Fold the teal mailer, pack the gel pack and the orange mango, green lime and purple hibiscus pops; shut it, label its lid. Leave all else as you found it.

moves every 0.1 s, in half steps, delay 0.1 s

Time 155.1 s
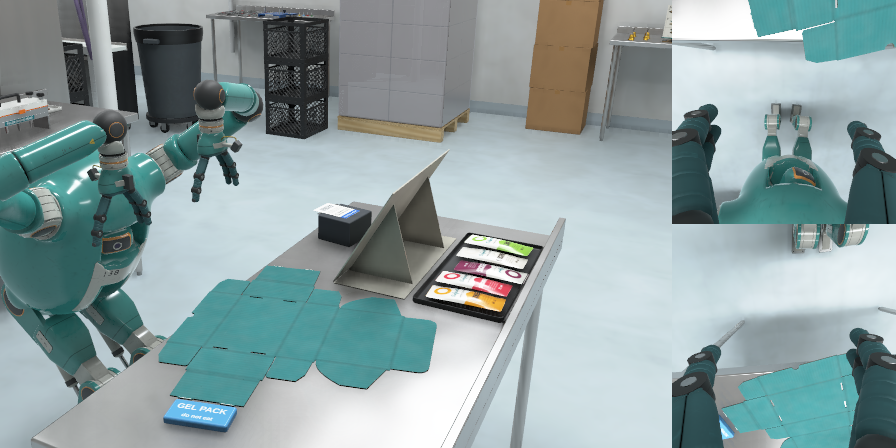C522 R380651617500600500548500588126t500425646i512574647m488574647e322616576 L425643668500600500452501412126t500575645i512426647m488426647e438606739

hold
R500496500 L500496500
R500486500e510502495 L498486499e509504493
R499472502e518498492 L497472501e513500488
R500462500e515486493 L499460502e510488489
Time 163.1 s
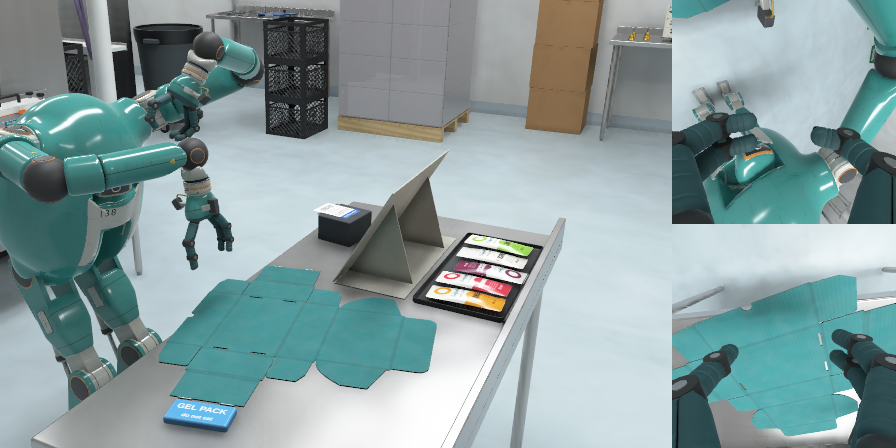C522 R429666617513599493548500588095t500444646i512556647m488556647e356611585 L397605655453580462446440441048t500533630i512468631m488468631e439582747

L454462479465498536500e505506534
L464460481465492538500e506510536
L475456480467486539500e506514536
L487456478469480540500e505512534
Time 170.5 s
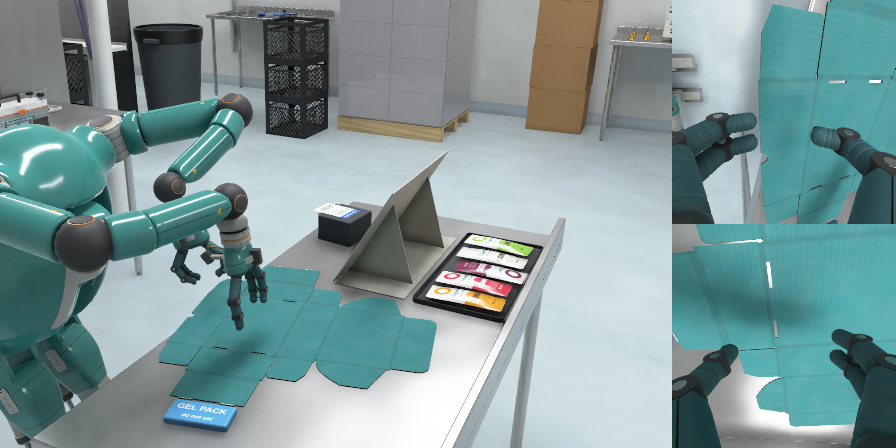C522 R456675569514599497523500597095t500444646i512556647m488556647e397617518 L426684622533594493591466478048t500533630i512468631m488468631e437601687

R509562539 L496566494498500499500e505546481
R509550529 L500538500
R504540518
R502534507
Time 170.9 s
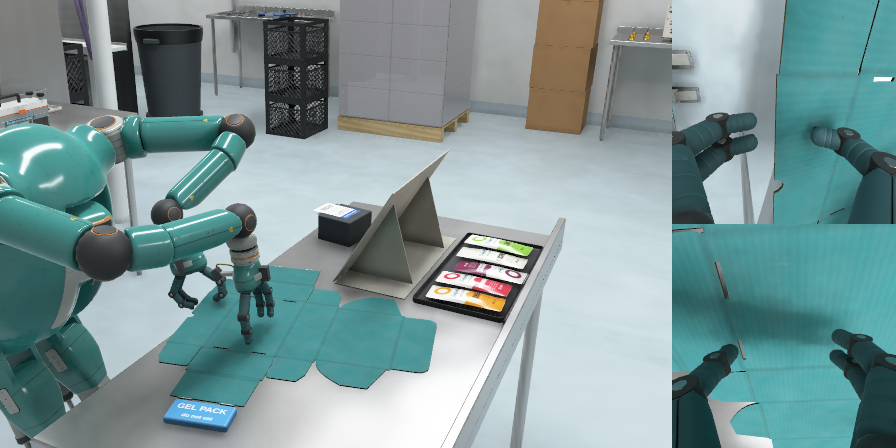C522 R459689579513599497522500598095t500444646i512556647m488556647e401624526 L424699619534594492591466478048t500533630i512468631m488468631e438611681

R499528502 L498500499
R500518500
hold
hold
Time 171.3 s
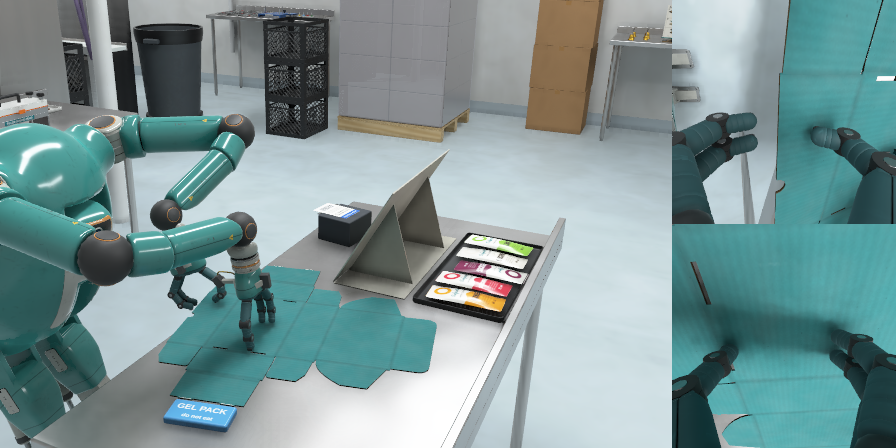C522 R459694581514599499522498598094t500444646i512555646m488556647e401627527 L424700619534594492591465478048t500533630i512468631m488468631e438611681

Ri500502501
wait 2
Ri500503501 L504498499
L506498500
hold
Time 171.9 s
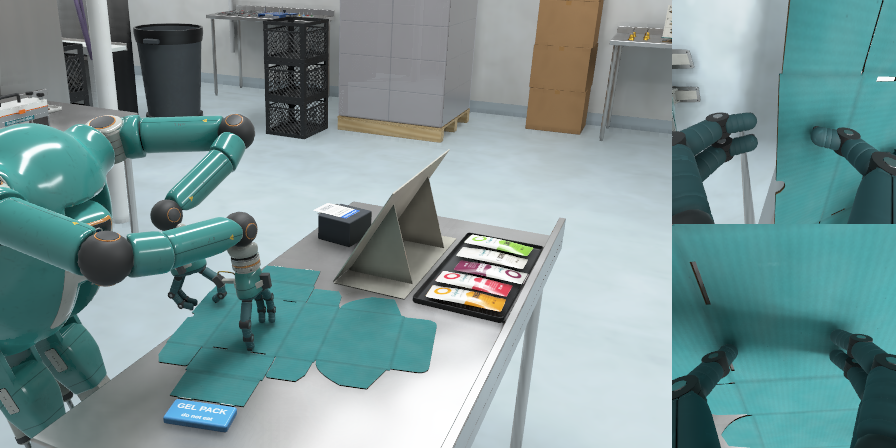C522 R459694581514599499522498598095t500443646i512554646m488556647e402627527 L424700619533594492591466478048t500533630i512468631m488468631e438611681

hold
Ri500504501
hold
L510500497
L525500494
Ri500505501 L535494491
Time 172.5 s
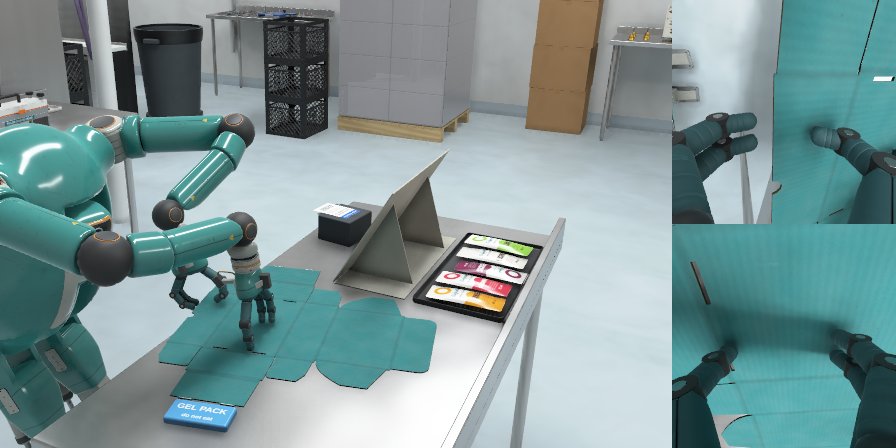C522 R459694581514599499522498598095t500443646i512554647m488556647e401627527 L425700619534594492591466478048t500533630i512468631m488468631e438611682

L535484491499500497500
L532470493498500495500
L530452494498500493500
L532442493500500494500i500501499m500501499
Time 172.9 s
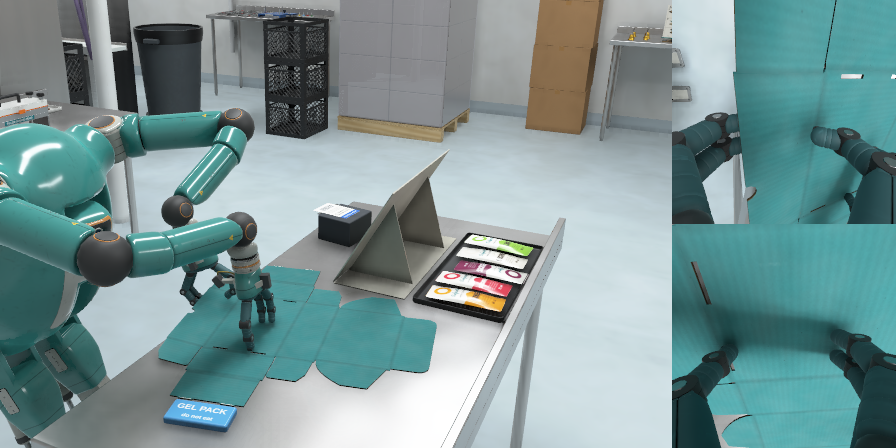C522 R459694581514599499522497598094t500444646i512555647m488556647e401627526 L432695617536593491590463479049t500533630i512467631m488467631e438608684

Ri500505500 L540440489
L550446486
L559456485i500504498m500504498
L566470483i500505498m500505498
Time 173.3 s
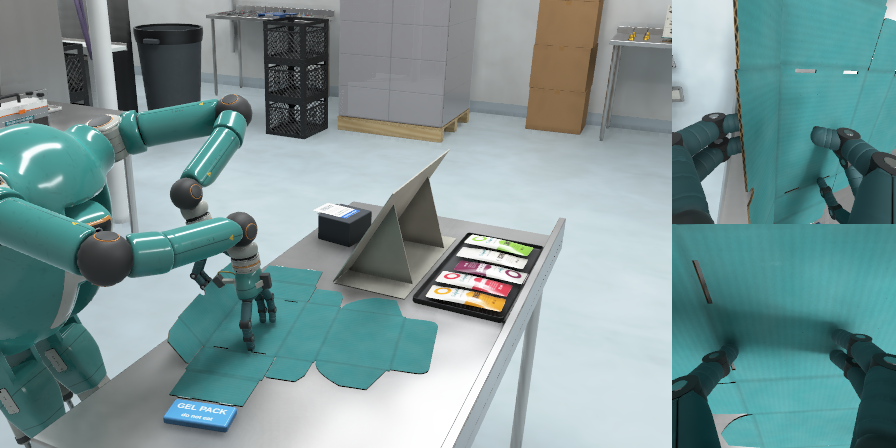C522 R460694581514599499522498597095t500444646i512556647m488556647e401627526 L441684616538592491590461478051t500533630i512465631m488465631e437599686

Rt500500499 L570486483
L573502482501500504500i500505499m500505499
L570520483502500513500i500505499m500505499
Rt500499500i500504500 L532516493e503506492
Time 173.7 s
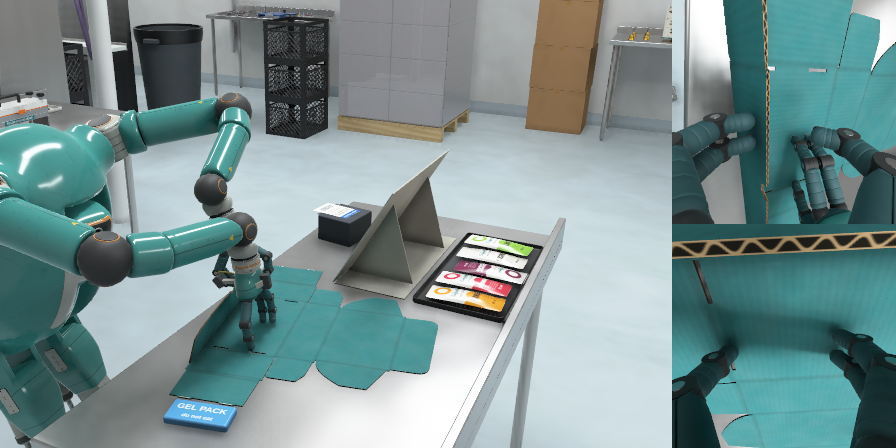C522 R460694581514599499522497597095t500444645i512556647m488556647e401627526 L453681613536593492590463478050t500533630i512466630m488466630e436598686

L472492507498500495500m500505499
L440460514497500486500i500503500
L448434513m500502500
Rt500499501i500503500 L463434520501498503500
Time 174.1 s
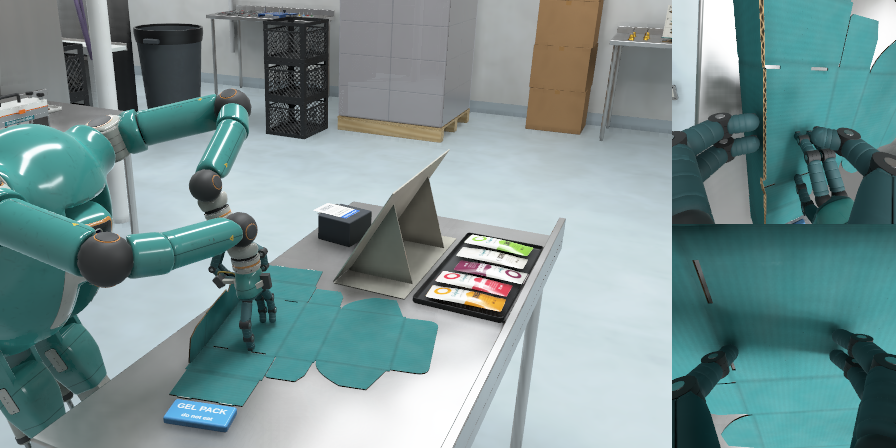C522 R460694581514599499522497597095t500444645i512556647m488556647e401627526 L449677613538592491590461478046t500533630i512470630m488470630e436596687

L464452534502498511500i500500501m500500501
L459480553504500518500i500497501m500498501
Rt500498500 L451510571506500524500m500497501
L446530583507500528500e482504568
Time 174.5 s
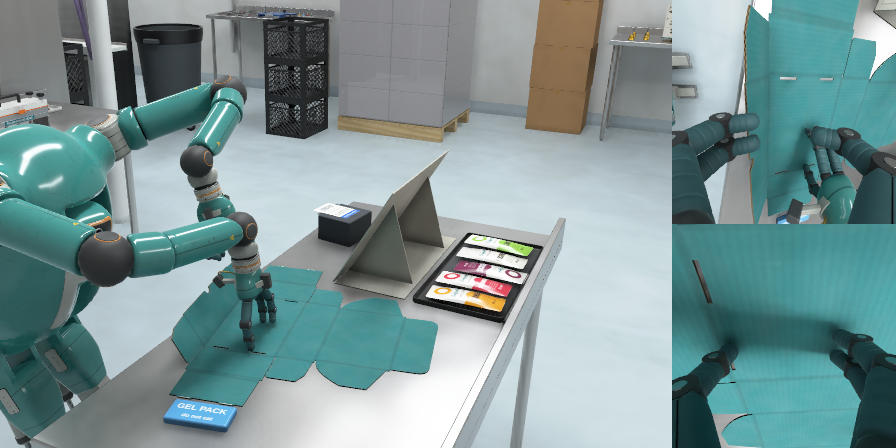C522 R460694581514599499522498597095t500444646i512556647m488556647e402627527 L440669622529595493593470478046t500533630i512470631m488470630e433589695

Ri500503500 L446534585508500531500
L446534583508500531500
Rt500499500 L446534585508500531500
L457526565506500524500
